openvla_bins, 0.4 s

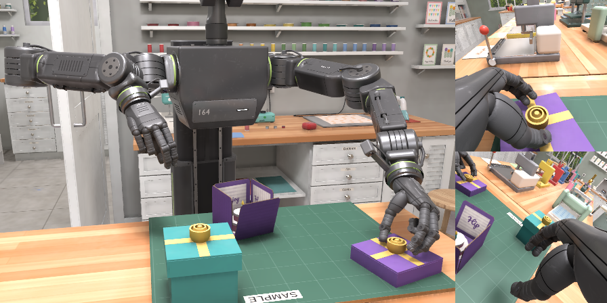R -117 16 798, 25 94 21, 42 9 -90, 45, tips 12 10 105, 20 68 106, 6 68 105, -8 33 56, -18 33 50. L 282 147 693, -48 86 -18, -51 -11 85, 45, tips 13 -11 105, 20 -68 106, 5 -68 105, -8 -34 55, -18 -33 50. Base. Camera 1271, 0 -97 -25

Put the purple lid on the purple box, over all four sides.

128 128 128 128 128 128 144 128 128 128 128 128 128 128 128 128 128 128 128 128 128 128 128 128 128 128 128 128 98 128 122 128 128 134 128 128 134 128 128 128 128 128 128 128 128 128 128
